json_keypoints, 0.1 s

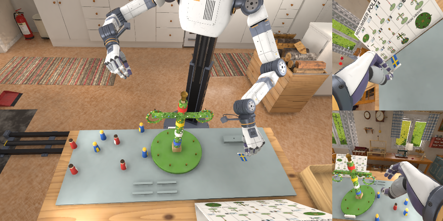R 616 -160 395, 12 66 -74, 91 23 34, 36, tips 15 21 125, 24 72 125, 7 72 126, -10 40 66, -21 39 59. L 575 446 129, -1 23 -97, -81 -57 -13, 2, tips 15 -33 125, 16 -56 126, 7 -44 67, -10 -42 60, -21 -40 54. Base. Camera 1176 273 891, -63 -27 -72, -43 90 4
{"right": {"points": [601.8, -238.8, 484.3, 590.5, -166.3, 385.4, 641.4, -153.6, 404.6], "thumb": [14.6, 21.4, 124.8], "index": [24.1, 72.4, 125.5], "middle": [6.6, 72.3, 125.6], "ring": [-10.2, 40.2, 65.9], "little": [-21.2, 39.3, 59.1]}, "left": {"points": [576.3, 418.1, 245.5, 566.1, 439.9, 127.4, 583.9, 452.5, 130.2], "thumb": [15.0, -32.8, 125.0], "index": [16.0, -55.9, 126.0], "middle": [6.6, -43.6, 67.4], "ring": [-9.8, -41.5, 59.8], "little": [-21.1, -40.1, 54.2]}, "base": [0.0, 0.0, 0.000]}

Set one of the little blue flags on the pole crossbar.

{"right": {"points": [601.9, -238.8, 484.3, 590.7, -166.4, 385.3, 641.5, -153.7, 404.5], "index": [24.1, 72.4, 125.4], "middle": [6.6, 72.4, 125.6], "ring": [-10.3, 40.1, 66.0], "little": [-21.0, 39.8, 58.4]}, "left": {"points": [565.5, 409.1, 266.2, 569.6, 424.2, 146.8, 584.5, 436.9, 150.6], "thumb": [15.8, -40.2, 122.9], "index": [17.0, -49.4, 124.1], "middle": [6.5, -43.5, 66.7], "ring": [-9.9, -41.8, 59.7], "little": [-20.5, -39.8, 54.7]}, "base": [0.0, -0.1, 0.000]}
